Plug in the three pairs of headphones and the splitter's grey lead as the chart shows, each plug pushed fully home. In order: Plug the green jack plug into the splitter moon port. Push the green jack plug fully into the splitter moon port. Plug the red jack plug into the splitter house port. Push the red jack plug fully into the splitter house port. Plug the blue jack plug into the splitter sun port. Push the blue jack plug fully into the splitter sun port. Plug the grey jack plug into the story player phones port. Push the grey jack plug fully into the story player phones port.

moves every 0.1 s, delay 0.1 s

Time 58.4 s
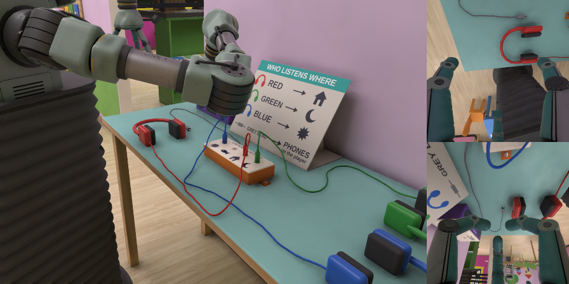C524 R494575513482591538402483495029t500478632i519511632m481511633e507545421 L433550538500600500584500446142t500582647i571459647m429459647e368501565

R469514545490474494500
R470528537486476495500
R472539531483479496500
R476547525482483497500
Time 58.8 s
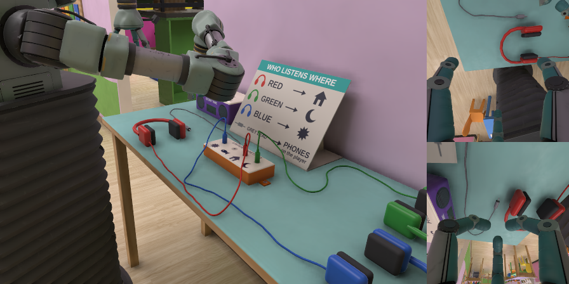C524 R482583529479596516408485465029t500478632i519511632m481511633e504547450 L432550538500600500584500446142t500582647i571459647m429459647e368501565

R481548519483488497500
R487543512487492498500
R491535507491496498500e480518523
R495524502496498499500e486517513
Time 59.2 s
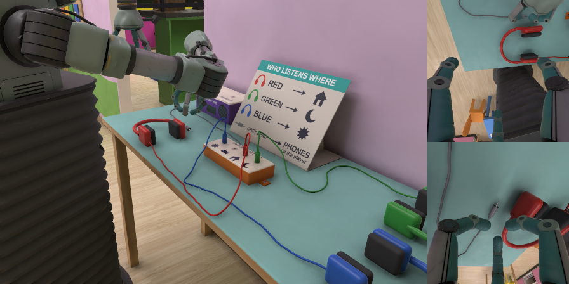C524 R476601535480598492413479454029t500478632i519511632m481511633e495551469 L432550538500600500584500446142t500582647i571459647m429459647e368501565

R497515500
hold
hold
hold
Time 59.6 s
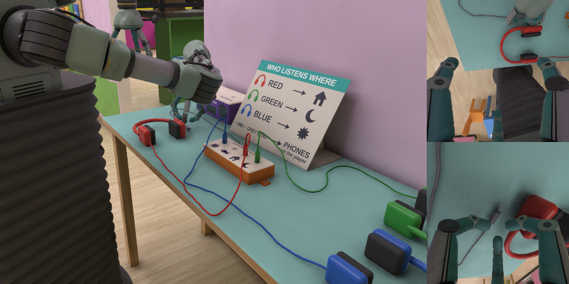C524 R475607535481598490414478454029t500478632i519511632m481511633e492556471 L432550538500600500584500446142t500582647i571459647m429459647e368501565

hold
hold
hold
L498499499
R499499500 L497498499
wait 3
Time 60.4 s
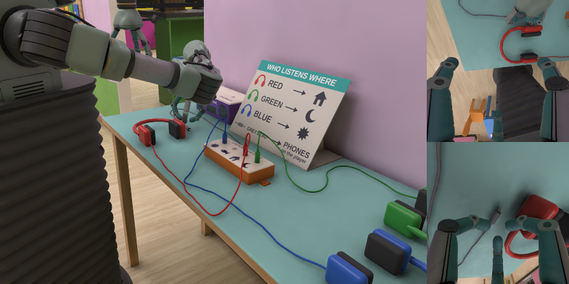C524 R475607536481598490414479454029t500478632i519511632m481511633e491556471 L432550538500600500584500446142t500582647i571459647m429459647e368501565

Rt500502500i498498500m502499500
R499500499t500501499i498498498m503498498
R499502499500499500500t500502500i499499500m502499500
R499504499t500501500i498499499m502499499
R499504499500499500500t500501501i500500501m500500501
R499504499t500501499i498499499m502499499
